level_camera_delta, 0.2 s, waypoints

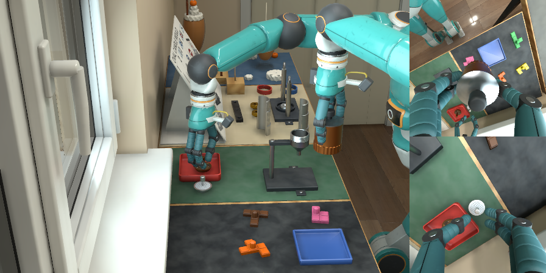R -18 749 1333, -1 100 -7, -52 -7 -85, 24, tips 0 -21 145, 12 20 146, -12 20 146. L 245 584 1154, 0 100 0, -47 0 -88, 48, tips 0 33 145, 12 -34 146, -12 -31 146. Base. Camera 836, -1 46 89, 100 2 0

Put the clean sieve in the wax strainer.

R496501500497459499496t500503499i500498500m500498500 L500499500500500500485t500473491i500524494m500520495
